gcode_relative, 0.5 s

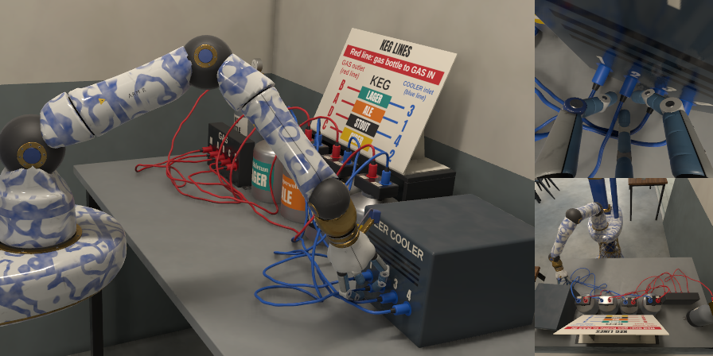R 645 -220 829, 50 13 -85, -12 -97 -22, 24, tips 0 -20 146, 19 10 147, -16 10 146. Base. Camera -122 -1206 1478, 45 83 -33, 89 -46 6

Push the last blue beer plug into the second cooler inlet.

G91 G1 X-48.3 Y-9.9 Z86.8 A0.0 B0.0 C0.0 S22.6
M100 (middle) 3.4 -1.8 0.5
